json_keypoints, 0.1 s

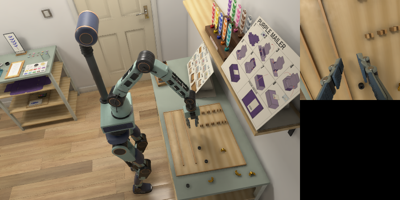R 483 -137 100, 7 1 -100, 100 -1 7, 36. Base. Camera 222 -1045 1399, 0 68 -73, 98 -14 -12
{"arm": {"points": [473.9, -137.7, 219.5, 454.6, -136.1, 97.8, 510.5, -136.9, 101.8]}, "base": [0.0, 0.0, 0.000]}

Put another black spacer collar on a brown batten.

{"arm": {"points": [483.0, -199.2, 210.3, 462.3, -187.6, 89.4, 513.4, -210.5, 91.4]}}
